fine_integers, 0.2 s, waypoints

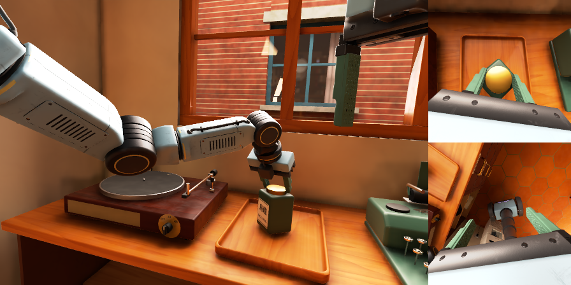R 422 6 352, 0 0 -100, 0 -100 0, 110. L 647 405 142, 52 26 -81, 45 -89 1, 56. Camera 177 -103 354, 45 88 -14, 89 -45 4
42185,582,35225,-31414,-1,8,11000,64713,40479,14188,-27891,-6687,-8966,5560

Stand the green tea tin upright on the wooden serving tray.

42160,570,35230,-31413,-2,7,11000,64634,40451,13761,-27895,-6692,-8959,4574
